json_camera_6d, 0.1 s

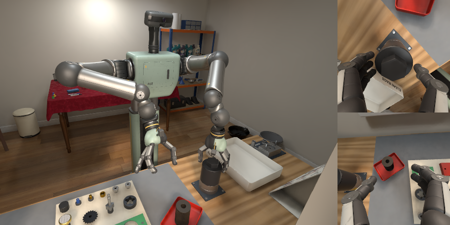R -21 207 727, 30 93 -21, -87 18 -47, 79, tips 0 -49 145, 23 47 147, 0 47 147, -23 102 129. L 201 231 845, -3 91 41, -91 -19 36, 94, tips 0 56 145, 23 -51 147, 0 -55 147, -23 -50 147. Base. Camera 710, 5 -91 -42
{"right": {"position": [-0.021, 0.207, 0.727], "rotation": [0.397, -0.318, -0.861, -0.867, 0.177, -0.466], "gripper": 0.079, "thumb": [0.000, -0.049, 0.145], "index": [0.023, 0.047, 0.147], "middle": [0.000, 0.047, 0.147], "ring": [-0.023, 0.102, 0.129]}, "left": {"position": [0.201, 0.231, 0.845], "rotation": [-0.403, 0.361, -0.841, -0.914, -0.194, 0.356], "gripper": 0.094, "thumb": [0.000, 0.056, 0.145], "index": [0.023, -0.051, 0.147], "middle": [0.000, -0.055, 0.147], "ring": [-0.023, -0.050, 0.147]}, "base": [0.000, 0.000, 0.000]}

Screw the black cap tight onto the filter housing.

{"right": {"position": [-0.021, 0.207, 0.727], "rotation": [0.397, -0.319, -0.860, -0.867, 0.177, -0.466], "gripper": 0.080, "thumb": [0.000, -0.050, 0.145], "index": [0.023, 0.048, 0.147], "middle": [0.000, 0.048, 0.147], "ring": [-0.023, 0.103, 0.129]}, "left": {"position": [0.212, 0.191, 0.837], "rotation": [-0.330, 0.348, -0.878, -0.944, -0.136, 0.301], "gripper": 0.106, "thumb": [0.000, 0.061, 0.145], "index": [0.023, -0.059, 0.147], "middle": [0.000, -0.062, 0.147], "ring": [-0.023, -0.060, 0.146]}, "base": [0.000, 0.000, 0.000]}
